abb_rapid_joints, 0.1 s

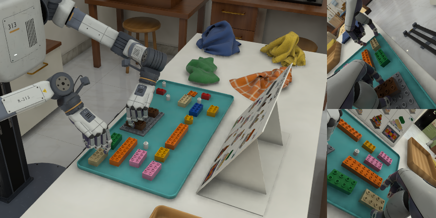R joints 68 54 -78 122 41 -79 72, 520 -192 53, 0 0 -100, 100 -4 0, 30, tips 15 15 125, 15 78 126, 6 44 74, -10 40 66, -21 39 60. L joints 57 20 -54 82 82 -79 -45, 554 8 34, 0 -1 -100, 5 100 -1, 15, tips 16 -25 124, 16 -65 125, 6 -45 63, -10 -43 56, -22 -42 51. Torso joints 599. Camera 1073 -1005 800, -32 78 -53, 92 39 2
T_ROB_R: MoveAbsJ [68.4,53.9,-78.5,122.2,41.2,-78.9,72.2], vmax, fine, tool0;
T_ROB_R: g_MoveTo 30.3;
T_ROB_R: Set_thumb [15.4,15.5,124.5];
T_ROB_R: Set_index [15.0,78.0,125.7];
T_ROB_R: Set_middle [6.3,43.6,74.4];
T_ROB_R: Set_ring [-9.9,40.1,65.9];
T_ROB_R: Set_little [-21.5,39.1,60.1];
T_ROB_L: MoveAbsJ [57.4,20.4,-54.2,81.6,81.9,-78.8,-45.5], vmax, fine, tool0;
T_ROB_L: g_MoveTo 15.4;
T_ROB_L: Set_thumb [16.3,-24.9,124.0];
T_ROB_L: Set_index [16.3,-65.3,125.2];
T_ROB_L: Set_middle [6.5,-45.2,62.5];
T_ROB_L: Set_ring [-10.5,-43.2,55.6];
T_ROB_L: Set_little [-22.1,-42.1,50.6];
Set_torso [599.4];

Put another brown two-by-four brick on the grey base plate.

T_ROB_R: MoveAbsJ [68.4,53.8,-78.5,122.0,41.3,-78.9,72.1], vmax, fine, tool0;
T_ROB_R: g_MoveTo 31.0;
T_ROB_R: Set_thumb [15.3,15.5,124.5];
T_ROB_R: Set_index [15.0,78.2,125.7];
T_ROB_R: Set_middle [6.3,42.9,74.5];
T_ROB_R: Set_ring [-10.8,40.2,66.3];
T_ROB_R: Set_little [-21.1,38.4,59.5];
T_ROB_L: MoveAbsJ [57.5,20.3,-54.4,81.5,81.5,-78.8,-45.0], vmax, fine, tool0;
T_ROB_L: g_MoveTo 0.3;
T_ROB_L: Set_thumb [18.3,-41.9,120.0];
T_ROB_L: Set_index [17.4,-48.3,120.2];
T_ROB_L: Set_middle [6.5,-44.4,63.1];
T_ROB_L: Set_ring [-10.7,-43.5,55.5];
T_ROB_L: Set_little [-21.6,-42.1,50.5];
